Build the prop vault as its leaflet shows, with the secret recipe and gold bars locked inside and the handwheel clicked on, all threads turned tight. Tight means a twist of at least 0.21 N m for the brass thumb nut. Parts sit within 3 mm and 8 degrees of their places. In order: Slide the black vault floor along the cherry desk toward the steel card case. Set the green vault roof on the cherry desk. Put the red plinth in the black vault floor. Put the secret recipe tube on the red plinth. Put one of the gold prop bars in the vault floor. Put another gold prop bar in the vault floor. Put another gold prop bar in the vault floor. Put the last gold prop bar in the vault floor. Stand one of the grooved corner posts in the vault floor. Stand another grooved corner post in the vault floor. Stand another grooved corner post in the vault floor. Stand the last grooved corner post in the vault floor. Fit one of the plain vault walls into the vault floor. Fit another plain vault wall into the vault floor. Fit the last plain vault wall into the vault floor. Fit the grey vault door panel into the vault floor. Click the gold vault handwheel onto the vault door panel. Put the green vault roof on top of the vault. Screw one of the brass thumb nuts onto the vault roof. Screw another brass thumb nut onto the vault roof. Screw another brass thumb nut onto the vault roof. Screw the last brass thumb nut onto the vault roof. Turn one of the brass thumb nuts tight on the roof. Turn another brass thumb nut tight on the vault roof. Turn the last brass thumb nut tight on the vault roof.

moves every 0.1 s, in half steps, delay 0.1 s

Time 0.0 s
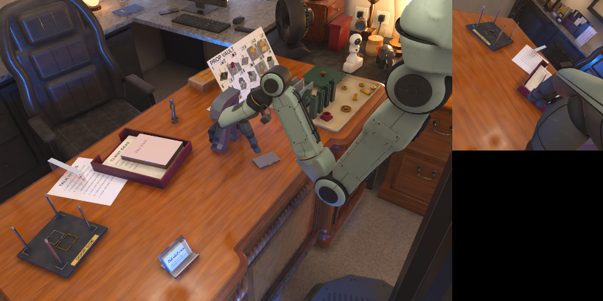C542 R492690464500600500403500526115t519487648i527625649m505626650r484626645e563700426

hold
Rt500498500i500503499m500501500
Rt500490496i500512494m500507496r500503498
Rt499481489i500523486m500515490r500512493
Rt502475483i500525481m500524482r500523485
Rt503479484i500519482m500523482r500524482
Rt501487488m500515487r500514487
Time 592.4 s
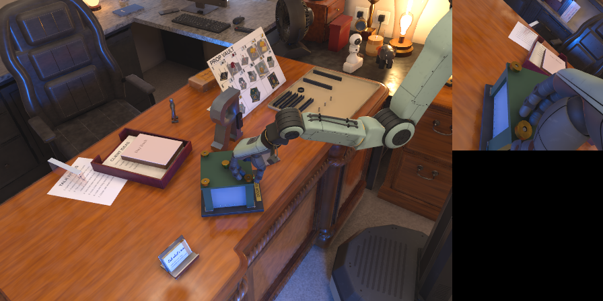C542 R501715456499600500411499546036t520528648i531585649m508582650r487549574e611682464

R500498500r500500503
R500488500
R500476500r500500501
R496472500500496500500t500501500
R489472499500492500500
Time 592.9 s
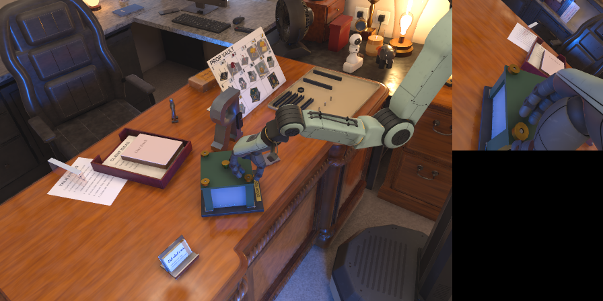C542 R501711455499600500411499546036t520528648i531584649m508583650r487548579e610682464

R476476498500482500500
R462480498500470500500t499500500m500501500
R457488500499464497500
R455494499498464499500t500499500
R455498499499464502500
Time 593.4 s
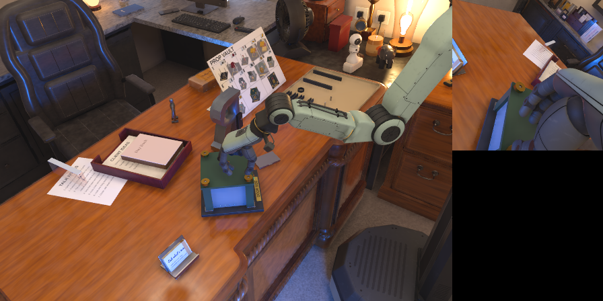C542 R493706455501600500403501523036t519529648i531584649m509584650r487548579e603679465

R455498499499462502500
R455498499499464502500
R455500499499464502500
R456500497499464502500
R455500499500464500500i500501500m500501500
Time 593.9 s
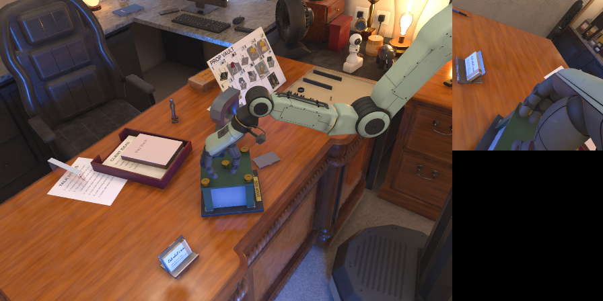C542 R480706454500600500401500488037t520528648i531584649m508584650r487548579e593674468

R456504497499464502500
R456510497499464502500
R458522498499466502500
R464532499497470501500
R478536499498482499500
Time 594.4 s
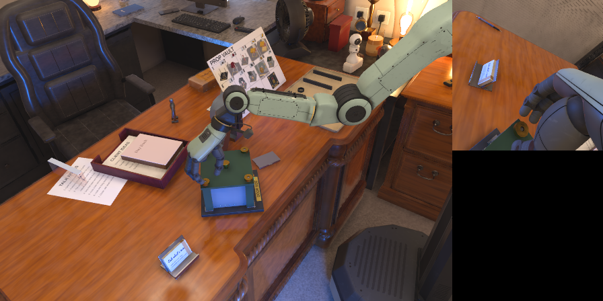C542 R468710454500600501410500456038t520528648i531585649m509585650r487548579e580664472

R489530499499492502500
R498518499
R502506501
R502500501500500500500
hold
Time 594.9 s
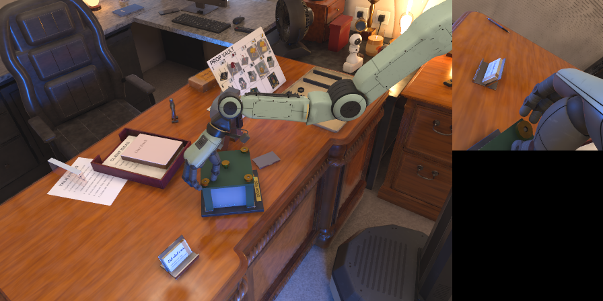C542 R466715454500600500413500450038t520528648i531585649m509585650r487548579e576660473

Rt500501500m500498500
Rt500504500i499497500m500495500
hold
Rt500504500i500497500m500495500
Rt500503500i500497500m500495500
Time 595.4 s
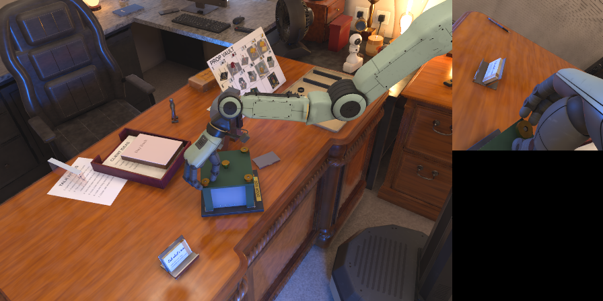C542 R466715454500600500413500450031t520531648i530582649m509581650r487548579e576660473

Rt500503500m500495500
Ri500497501m500495500
Rt500503501i500497501m500499500
Rt500503500i500496500
Rt499504500i500494500
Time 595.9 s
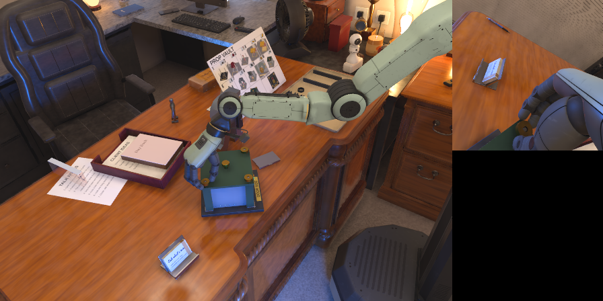C542 R466715454500600500413500450023t520534649i531578650m509576650r487548579e576660473

Rt499501500i500494500
Ri500495500
Rt500507498i499497498m499495498
Rt502520494i499493497m499490496r500501497
Rt503529489i498488495m499486494r500500496
Rt503523493i498490497m500489496
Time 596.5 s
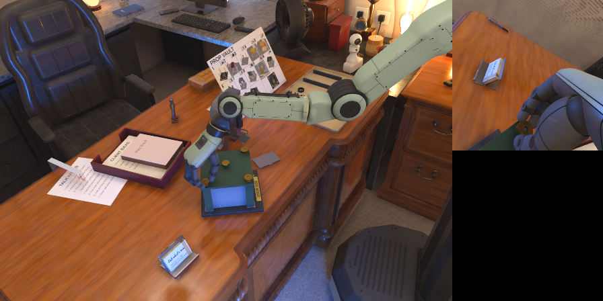C542 R466715454500600500413500450018t519537649i531574650m508576650r487548579e576660473

Rt502523492i498489496m500489495r500500497
Rm500488495r500500497
R498500499500502500500t502524492i498488496r500500497
R498500499500508500500r500501497
R498500499500516500500t503527490i498488496m499487495r500501497
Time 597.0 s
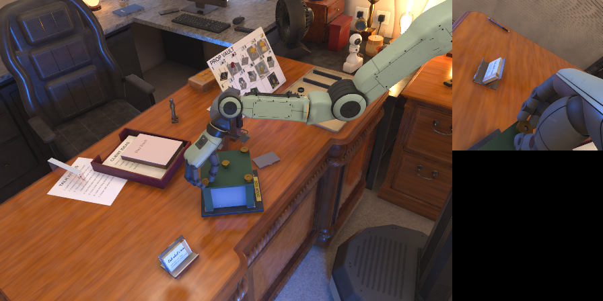C542 R466715454500600500413500451017t520538648i531573649m508575649r487549574e576660473

R498500499500520500500t503530489i497486495m499486494r500501497
R497500501501522503500t504531488i497486495m499485494r500501497
R497500501501524503500t505531488
R497500501500524500500r500501498
R498500504500524500500
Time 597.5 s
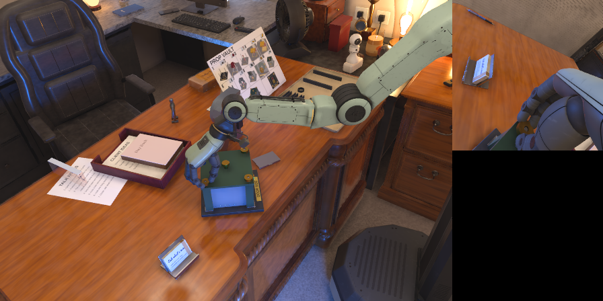C542 R467715454500600500406500465016t517538648i531572649m508575650r486550569e579663471

R498500504500522500500
R498500504502522501500t508531488r500501499
R497498505502518501500
R497498505500512500500
hold
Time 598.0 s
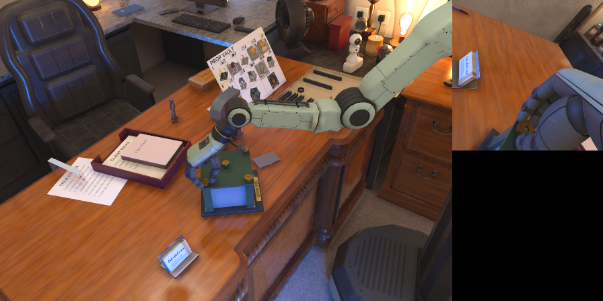C542 R467715454500600500401500486016t517538648i531572649m508575650r486552567e581665468

hold
R498500504502506501500
R498500504502512501500t509531488
R497500505500514500500
R497500505500514500500
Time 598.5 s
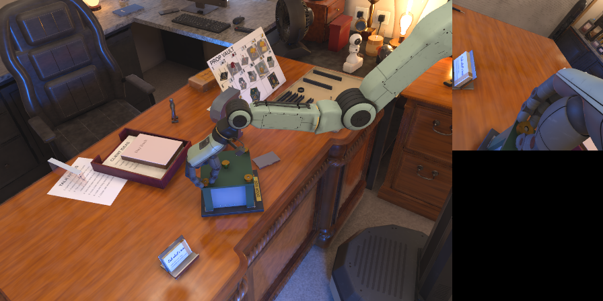C542 R466715453500600500400500492016t517538648i531572649m508575650r486552567e581665467

R497500505500516500500
R497500505500516500500t510532488i497486495
R497500505502516501500
R497500505502516501500
R497500505500514500500
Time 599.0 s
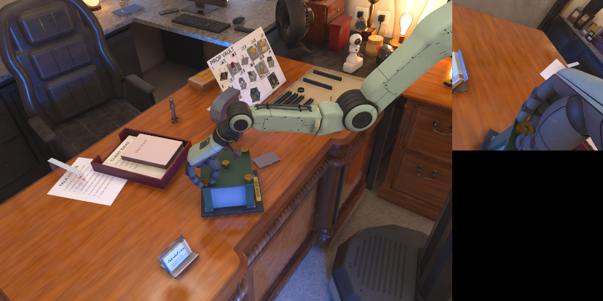C542 R466715453500600500400500504016t517538648i531572649m508575650r486552567e582665466

R497500505500514500500t512532487
R499500506500516500500
R499500506500514500500
R497500505502510501500
hold
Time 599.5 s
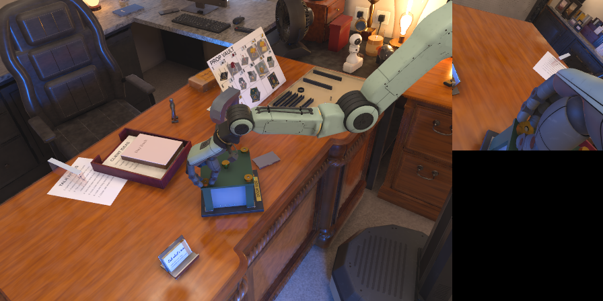C542 R466715453500600500401500515016t516539648i531572649m508575650r486552567e582665464

hold
R499500506500508500500t514532487m499484493
R499500506500514500500
R497500505500516500500
R497500505500516500500
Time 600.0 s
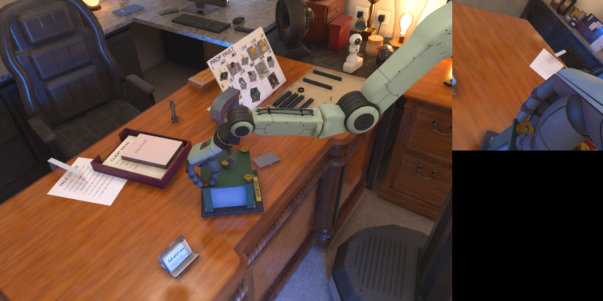C542 R466715453500600500402500521016t517539648i531572649m508575650r486552567e582665464

R499500506500516500500
R499500506500516500500
R498500504502516501500
R498500504502516501500t515532487i497485494
R498500504500516500500
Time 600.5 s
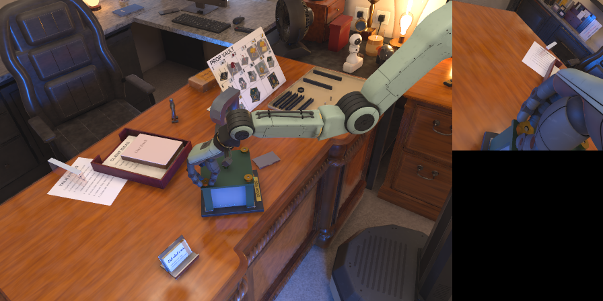C542 R466715453500600500405500532016t516538648i531572649m508575650r486552567e581664462

R497500505501516498500
R498500504501516498500
R500500504500516500500t517533487
hold
hold
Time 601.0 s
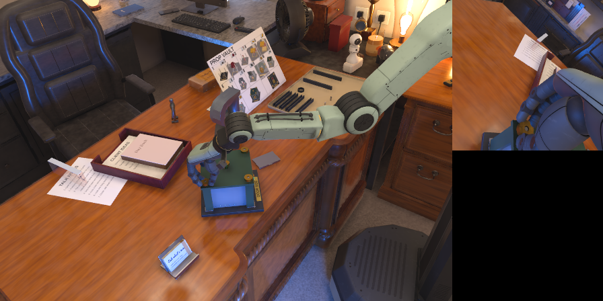C542 R466715453500600500410500543015t516538648i532571649m508575650r486552567e580663460

R499500506500510500500
R500500504500516500500
R500500504502518501500t518533486
R500500504502518501500
R499500506500518500500
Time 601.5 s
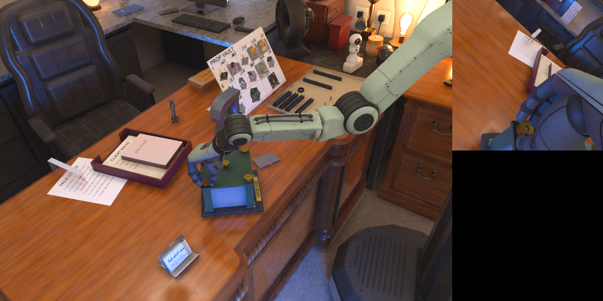C542 R466715453500600500413500549015t516538648i532571649m508575650r486552567e579662459

R498500508500518500500
R502500508501516498500t492525490i497488496m499483493
R509498505501516498500t488511496
R512498502501516498500t488511496i498488496m499487494
R512500502501514498500t488512495i498487495
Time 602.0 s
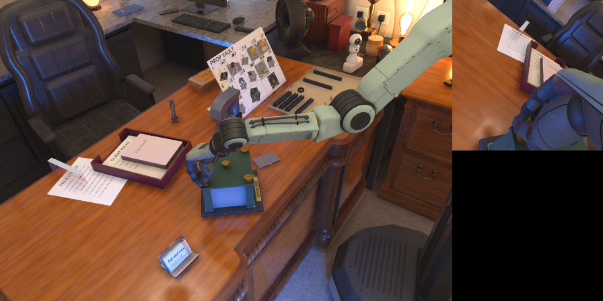C542 R465715454499600500421499562000t536558642i530569649m508570649r486552567e576659457

R512500502501512498500t489513494i498486495m499485493
R512500504501512498500
Ri498486495
R512502502501504498500i498485495
Rm500484493
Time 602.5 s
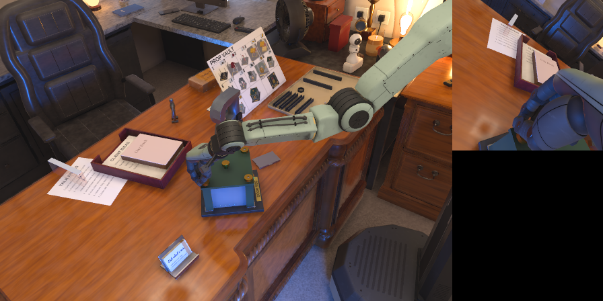C542 R464715454499600500428499569000t535558643i530569649m507571649r486552567e574657455

Rt490514494
Rt493514494r500500501
Rt491505498i498492496m499491495r500499503
Rt490486504i500505499m499503498r500497507
Rt489473506i501512501m500511500r500499508
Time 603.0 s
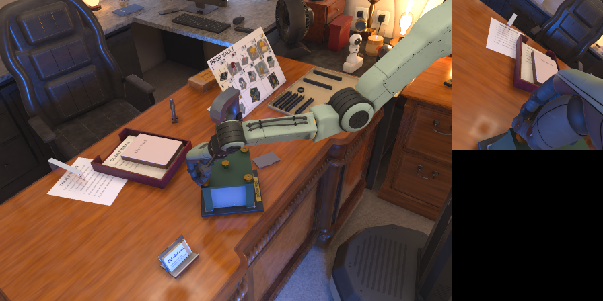C542 R464714454499600500428499570000t535557643i530569649m509571650r486551569e574657455

Rt488469506i501513501m500512500r500499507
Rt485467506m500510501r500499506
Rt484475502m499503500r500499504
R501504503t492494500
R501502503501498498500t499504500m500499500r500500501
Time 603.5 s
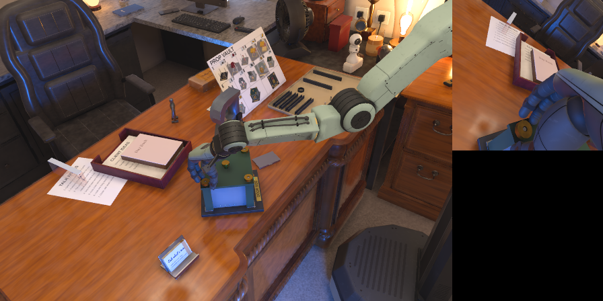C542 R466715454499600500428500570042t518521649i531582650m508583650r487549579e575657455

R500500500500488500500t503508500
R501498498500478500500t503505500
R503498499500470500500t501503500m500501500
R500500500500466500500i499501500
R499502502500466500500
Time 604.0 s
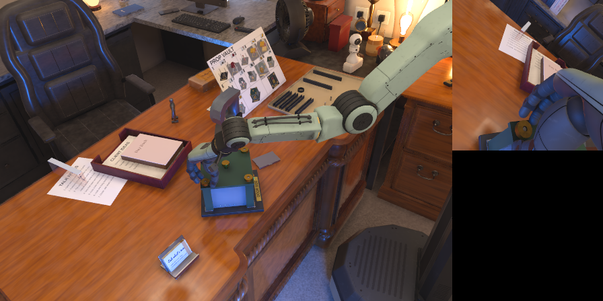C542 R466715454500600501419500558035t519528649i531583650m508583650r487549580e578660457

R499500502498466499500
R502500501498464499500
R500500500499464502500t500499500
R500500500499466502500
R500500500500466500500
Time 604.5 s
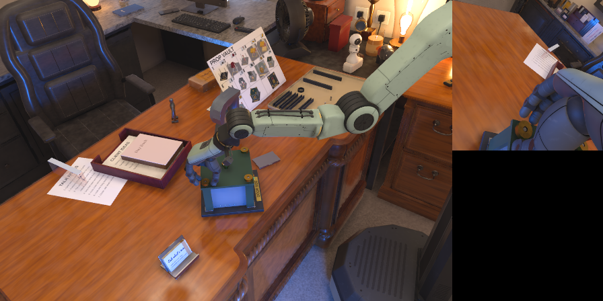C542 R466715454500600501403500525035t519529649i530584650m508584650r487549580e581664462

R499500502498464499500
R500500500498464499500t500499500i500501500m500501500
R501500503499466502500
R500500500499466502500t500499500
R500500500498470499500
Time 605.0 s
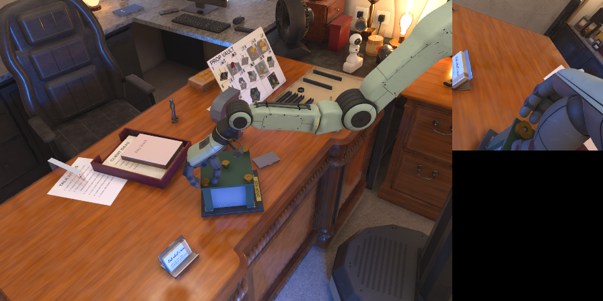C542 R466715454499600501400500491037t520528649i530584650m508584650r487549580e582665467

R500500500498478499500
R499500502500488500500
R501500503500496500500
R502500501
Rt500502500i500498500m500498500
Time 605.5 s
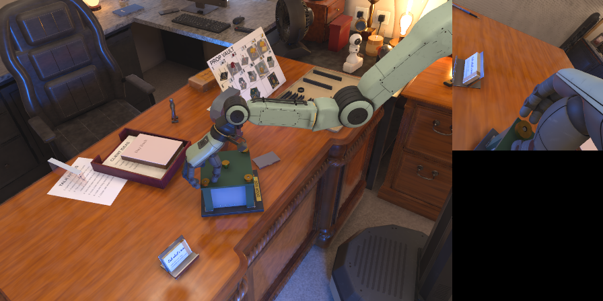C542 R466715454500600500403500477037t520528649i530584650m508585650r487549580e580664469

Rt500505500i500495500m500495500
Rt500505500
Rt500505500i500495500m500495500
Rt500505500i500495500m500495500
Rt500504500i500495500m500495500
Rt500504500i500495500m500495500
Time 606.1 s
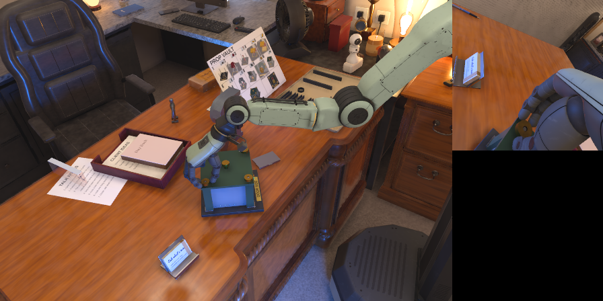C542 R466715454500600500403500477025t520534649i530578650m508578650r487549580e580664469

Rt500499500i500494500m500495500
Rt500507498i500497499m500497499
Rt502520494i499492497m499493496r500500497
Rt503532489i498487495m499488494r500500496
R500500500t503533487i498485494m499486493
Ri498484494m500485493r500500497
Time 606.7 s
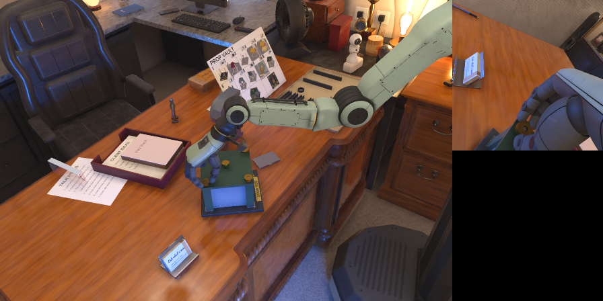C542 R466715454500600500403500477018t520537648i531574650m508574649r487549577e580664469

Rt503532488r500500497
Rr500500497
R498500499500508500500r500501497
R498500499500516500500r500501497
R500500500500520500500
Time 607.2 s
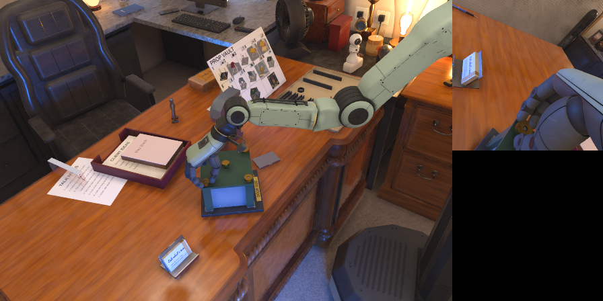C542 R466715454500600500402500482017t520537648i532573650m509574649r487549572e580664469

R500500500500522500500r500501497
R500500500500524500500
R500500500500524500500
R499500502502522501500t506526492i497490497m498487495r500501498
R499500502502522501500t507523493i497492497m498488495
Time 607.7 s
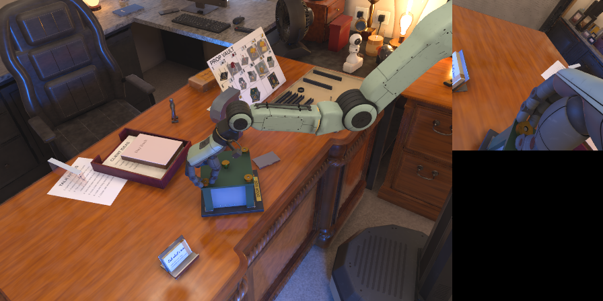C542 R466715454500600500400500503017t517537648i532571649m509575649r487550569e582665466

R501500503500520500500t508526491i497490496m498486494r500501499
R498500504500518500500t509529490i497488496m499485494
R498500504500512500500t509531488i497486495m499483493
Rm500484493
hold
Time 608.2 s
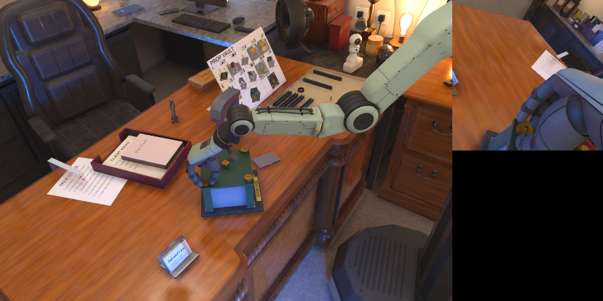C542 R466715454500600500401500517015t517538648i531572649m507573649r486552567e582665464

hold
R498500504500506500500
R498500504500512500500
R499500502502514501500t510532488
R499500502502514501500
R500500504500514500500
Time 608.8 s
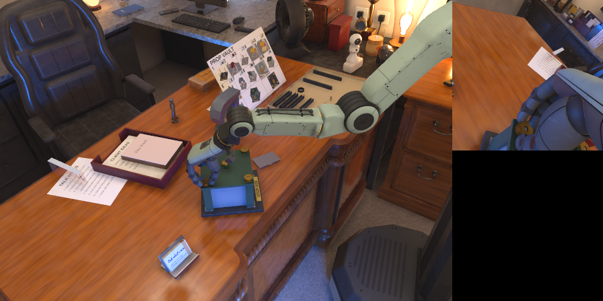C542 R466715454500600500403500524015t517538648i531572649m508574649r486552567e582665463

R500500504500514500500
R499500502500514500500t512532488
R499500502500514500500
R501500503501516498500
R500500504501516498500t514532487i497486495
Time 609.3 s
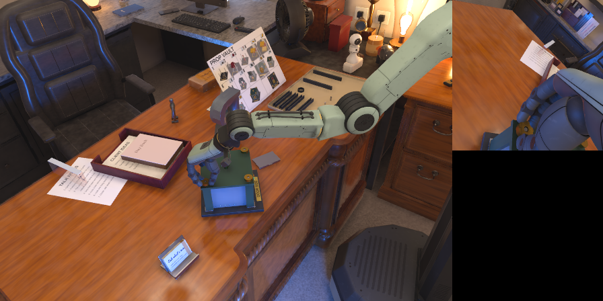C542 R466715453500600500406500535015t516538648i531571649m508574649r486552567e581664462

R500500504500514500500
R501500503500514500500
hold
hold
Rt511525492i497489496m499487495
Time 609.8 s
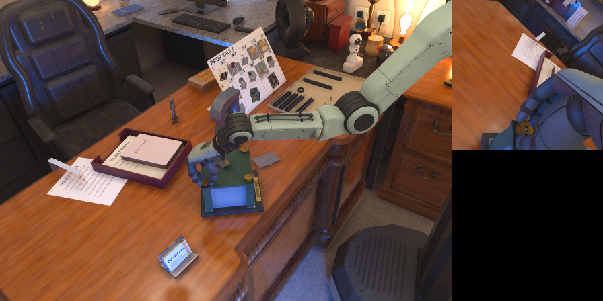C542 R466715453500600500410500544015t517538648i532571649m509574650r486552567e580663460

Rt504508498i499496499m500496499
Rt499500500i500501500m500501500
Rt500499500
Ri500501500
R501500503t501500500i500501500m500501500
Rt501498500i500503500m500503500
Rt502494500i500508500m500507500r500499504
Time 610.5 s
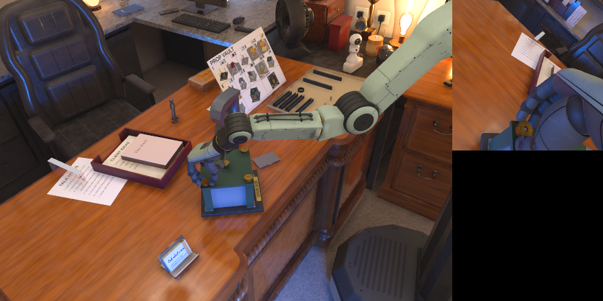C542 R466715454500600500411500545020t516535649i533574650m509576650r486552567e580663460

Rt503491500i500511500m500508500r500499506
Ri498509500m500505500r500499506
Rt501497500i498503500r500499507
Rt500501500r500499506
R500498500r500498505
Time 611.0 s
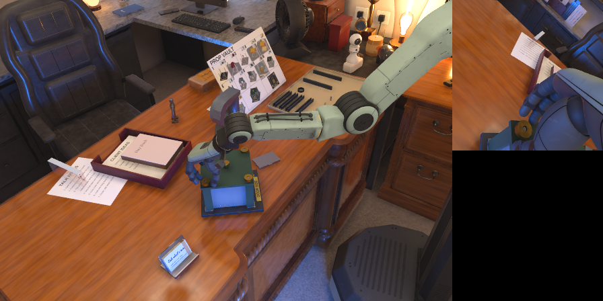C542 R466715454500600500411500545038t519527649i531585650m509584650r487550574e580663460

R500486500
R500472500t500498500i500502500m500502500
R500460500
R500456500
R500456500t500497500i500503500m500503500
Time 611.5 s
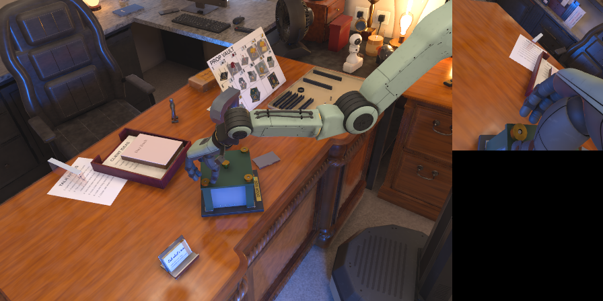C542 R466709454500600500411500545039t519527649i531585650m509585650r487548579e579662460

R500458500t500499500i500502500m500502500
R500458500t500496500i500504500m500505500
R500458500t500499500i500501500m500501500
R500456500t500495500i500504500m499504500
R500456500t500499500i500501500m499500500
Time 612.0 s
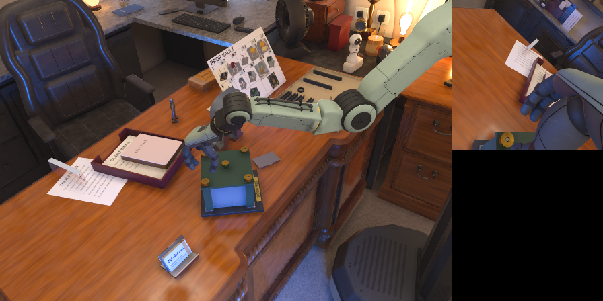C542 R466698454500600500411500545047t519523649i531589650m509590650r487548579e578661460

R500462500t500495500i500504500m500504500
R500470500t501495500i500505500m500505500
R500482500
hold
Rt500499500
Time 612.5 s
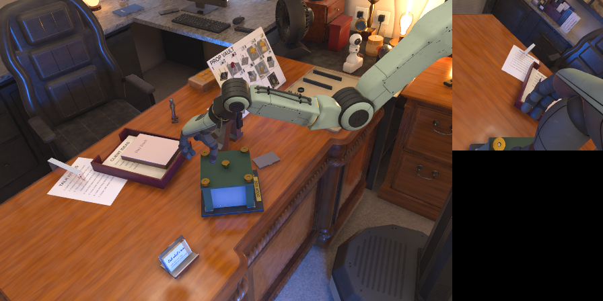C542 R466689454500600500411500545058t520518649i531595650m508595650r487548579e576659459

hold
hold
hold
hold
hold
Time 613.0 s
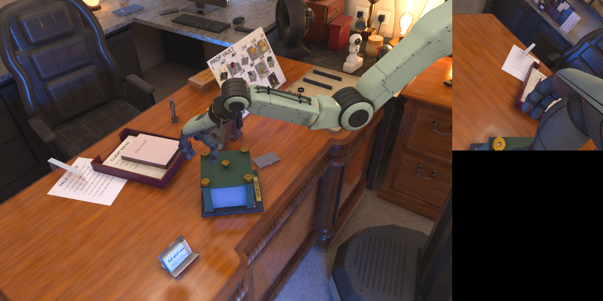C542 R466689454500600500411500545060t520517649i531596650m508596650r487548579e575658459

hold
hold
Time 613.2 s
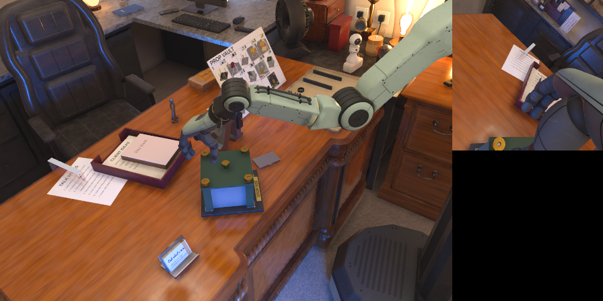C542 R466689454500600500411500545060t520517649i531596650m508596650r487548579e575658459

R500500500
done
